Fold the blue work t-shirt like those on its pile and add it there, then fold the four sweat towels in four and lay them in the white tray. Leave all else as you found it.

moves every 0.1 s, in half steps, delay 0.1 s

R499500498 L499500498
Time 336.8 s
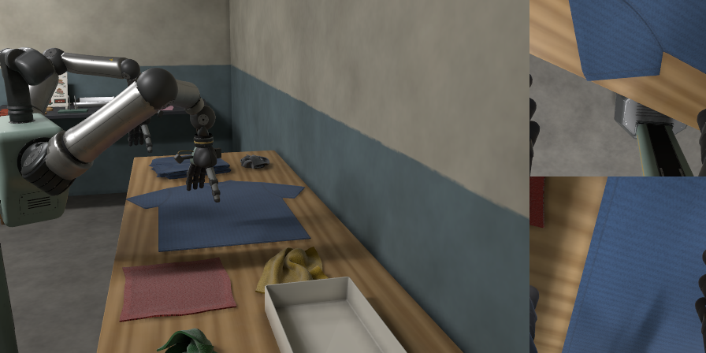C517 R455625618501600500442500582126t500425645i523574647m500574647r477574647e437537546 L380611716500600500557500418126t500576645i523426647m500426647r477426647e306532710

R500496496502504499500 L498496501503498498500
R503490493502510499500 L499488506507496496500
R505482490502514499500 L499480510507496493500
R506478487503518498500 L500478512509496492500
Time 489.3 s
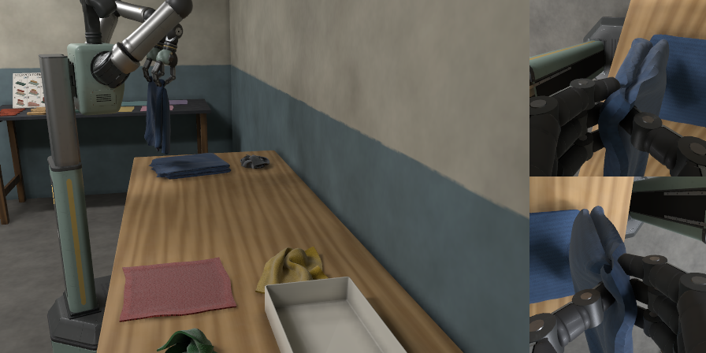C517 R384561796473595487414470459005t500491643i523509645m500513647r477509645e420483730 L361560843473595488586530541004t500508643i523493645m500486647r477492645e311478883

R475510487495502510500 L477510486495502508500
R478518488 L480518487497500507500
R481530489498500504500 L482530490498500504500e501514513
R483536492498500504500 L483538492498500504500e503516515
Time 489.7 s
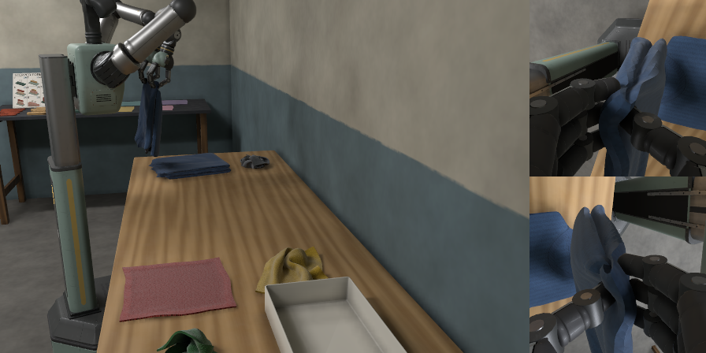C517 R378563793467593485416464460005t500491643i523509645m500514647r477509645e424487729 L356563840467593485584536540004t500508643i523493645m500486647r477492645e312480884

R488540493498500504500 L488540493498500504500e510518515
R495540496 L496538498e514518515
R504536500 L504534502e515514512
R512532504 L510532505e519510507
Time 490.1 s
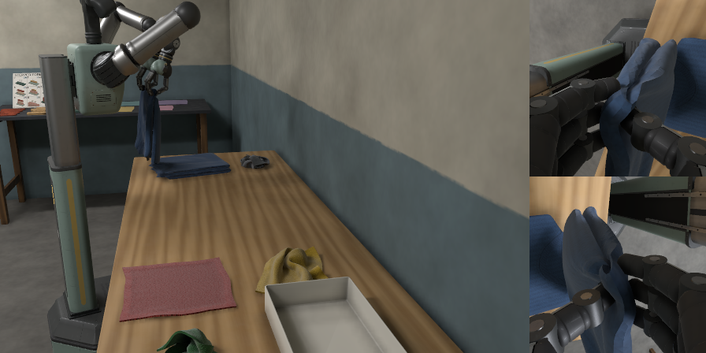C517 R376571792465592483417461461005t500491642i523509645m500514647r477509645e427492732 L354571840465592484583539539004t500508643i523493645m500486647r477492645e314484887

R519530507502500499500 L519530507e522510505
R524530511 L524528511502500499500e525510503
R526528511 L528528513e524508501
R528528510 L528530513501500497500e525508498
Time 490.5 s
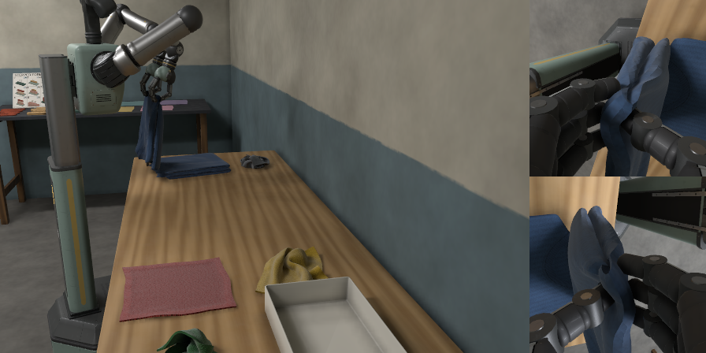C517 R380578794465592484417461461005t500491642i523509645m500514647r477509645e429495734 L358578841465592484583539539004t500508643i523493645m500486647r477492645e319487888

R528528510501500497500 L526528511
R524528511502500496500 L524528511501500497500
R523528509 L524528511502500496500
R523528509501500497500 L521528510
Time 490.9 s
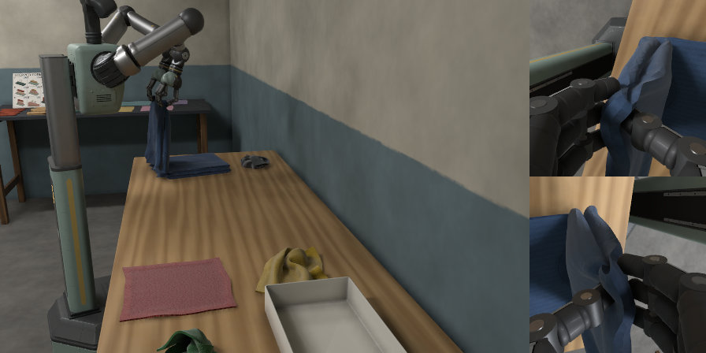C517 R387585797466593484416463460005t500491642i523509645m500514647r477509645e429497736 L364585844466593484584538539004t500508643i523493645m500486647r477492645e325489888

R523528509502500496500e500504512 L521528510502500496500
R523528509e501504509 L521528510
R522528507502500496500 L521528510502500496500
R523530509 L524528511502500496500
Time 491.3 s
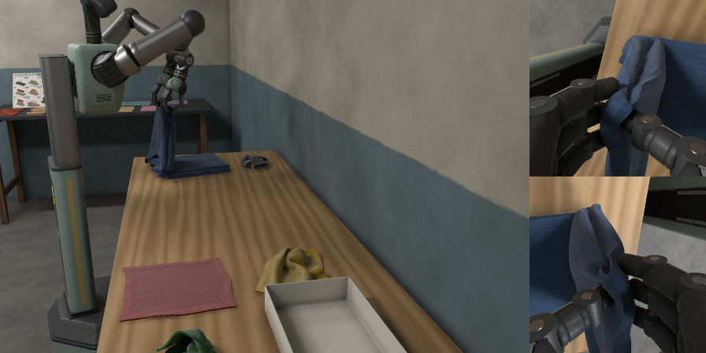C517 R392591800468593485416464460005t500491642i523509645m500514647r477509645e430499739 L370591847468593485585536540004t500508643i523493645m500486647r477492645e330491888

R523528509502502496500 L523528509502500496500e519522507
R523528509502502496500 L523528509502500496500e519530511
R521528510502500496500 L521526510502500496500e518528510
R523528509 L522526512e517518504
